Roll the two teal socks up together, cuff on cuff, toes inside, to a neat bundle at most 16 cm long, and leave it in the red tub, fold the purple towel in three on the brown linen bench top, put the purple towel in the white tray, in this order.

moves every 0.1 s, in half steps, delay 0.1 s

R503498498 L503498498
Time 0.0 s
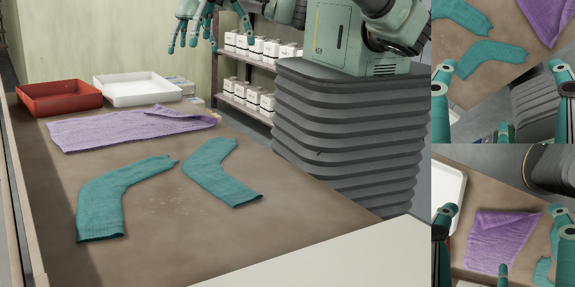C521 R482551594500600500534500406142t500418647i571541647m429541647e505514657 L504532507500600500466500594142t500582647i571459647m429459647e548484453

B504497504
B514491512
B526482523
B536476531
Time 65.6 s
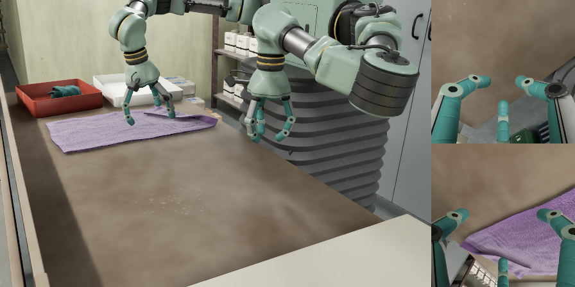C521 R462586526523596514418512556114t500434646i556532647m444532647e458513586 L533580475500600500478500598044t500530647i526485647m474485647e573537420

R525500480498498494500
hold
hold
R500498504500500500500
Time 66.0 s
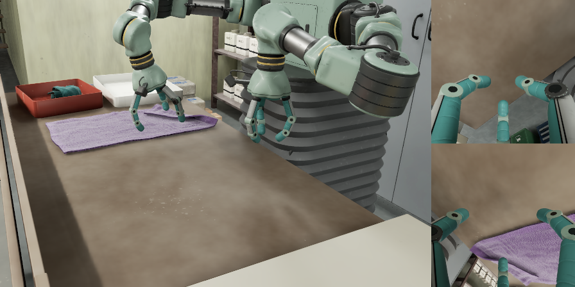C521 R468587521527595514418516555114t500434646i556532647m444532647e459515582 L533580475500600500478500598044t500530647i526485647m474485647e573537420

hold
hold
R501498502 B499494501
B499483502
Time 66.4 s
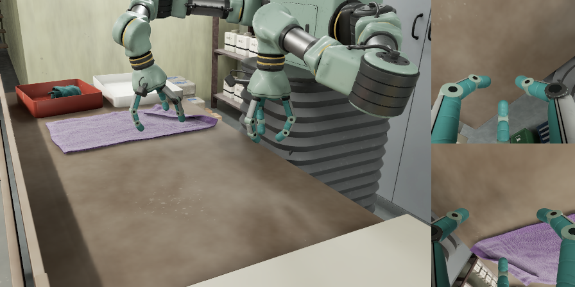C521 R468587521528595514418516555114t500434646i556532647m444532647e459515582 L533580475500600500478500598044t500530647i526485647m474485647e573537420

B498470503
B497458504
B495449505
B495442505
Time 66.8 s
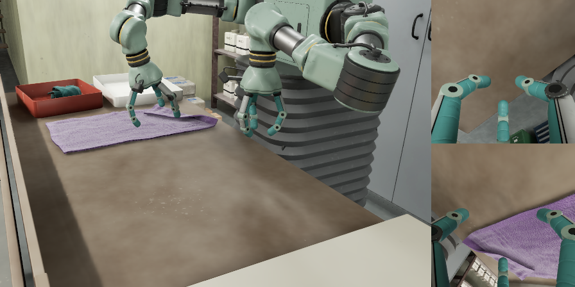C521 R462587533527595515417515554114t500434646i556532647m444532647e454515592 L528581487500600500477500597044t500530647i526485647m474485647e568537431

B495437506
B495435506
B495436507
B495439506
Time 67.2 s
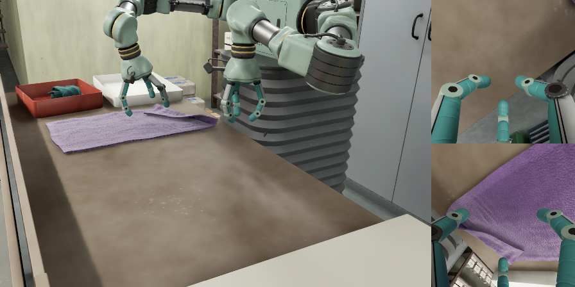C521 R452587556527595515416516553114t500434646i556532647m444532647e443515613 L519580512500600500475500597044t500530647i526485647m474485647e561537455

B495443506
B496450504
B497460504
B497471503
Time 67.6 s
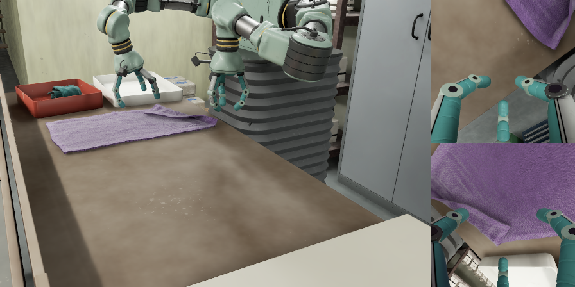C521 R443587576527595515416516551114t500434646i556532647m444532647e433515634 L510580533500600499474501596044t500530647i526485647m474485647e554537477

B498483502
hold
hold
hold
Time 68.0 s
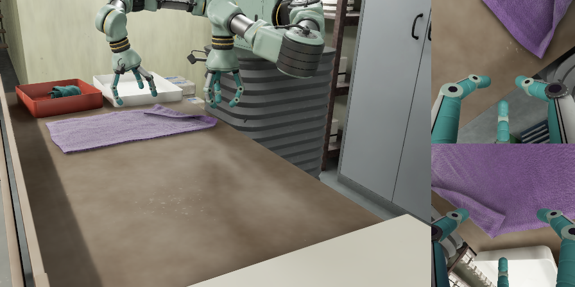C521 R441587581527595515415516551114t500434646i556532647m444532647e429515640 L508580538500600499473501596044t500530647i526485647m474485647e551537485

hold
hold
hold
hold
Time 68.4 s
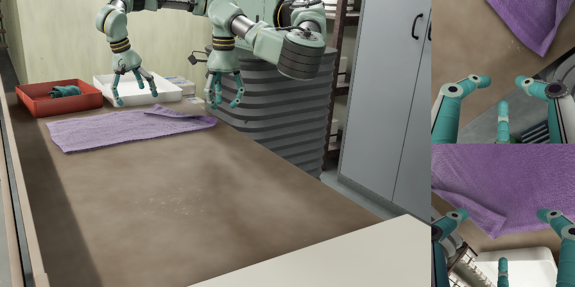C521 R441587581527595516415516551114t500434646i556532647m444532647e429515640 L508580537500600500473500596044t500530647i526485647m474485647e551537485

hold
hold
R480488513499504503500t500493500i507504500m493504499
R455478526498508508500t500490501i511507500m488507500
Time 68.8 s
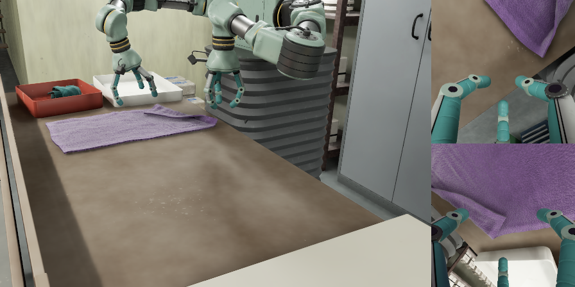C521 R441587581527595516415516551114t500434646i556533647m444532647e429515640 L508580537500600500473500596044t500530647i526485647m474485647e551537485

R426466540497514511500i510506500
R411460547497516514500t500494500m495503500
R402460550497518514500
R398464552496518517500
